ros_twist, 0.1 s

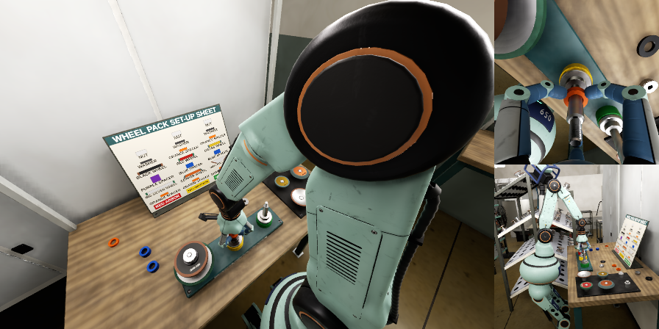R 273 49 946, 1 0 -100, 38 -93 0, 30, tips 0 -24 132, 20 10 132, -20 11 132. Base. Head -36 44. Camera 38 161 1536, 58 -43 -69, -59 -80 0

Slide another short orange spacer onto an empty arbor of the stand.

twist: {linear: {x: 0.000, y: 0.000, z: -0.062}, angular: {x: 0.00, y: 0.00, z: 0.00}}
gripper: {position: 0.015}
thumb: {thumb_x: 0.000, thumb_y: 0.000, thumb_z: 0.000}
index: {index_x: 0.000, index_y: 0.000, index_z: 0.000}
middle: {middle_x: 0.000, middle_y: 0.000, middle_z: 0.000}
cmd_vel: {linear: {x: 0.000, y: 0.000}, angular: {z: 0.00}}
head: {pan: 0.00, tilt: 0.00}
